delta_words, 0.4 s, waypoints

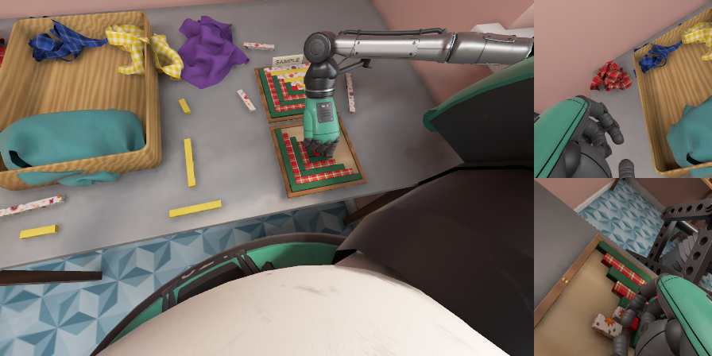R 155 480 295, 0 100 3, 21 2 -98, 4, tips 18 33 107, 19 58 108, 7 45 63, -10 43 56, -22 41 51. L -470 190 161, 0 100 0, 47 0 -89, 9, tips 18 -30 107, 18 -65 108, 7 -43 74, -10 -41 66, -21 -39 59. Base. Head -27 61. Camera 493, 5 92 39, 100 -6 0

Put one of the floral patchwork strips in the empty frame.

R left 4 up 1 near 7 open 3t500498499i500503500m500500500r500500500l501499501 L right 0 open 1t500501501m500500500r500500500l500500500
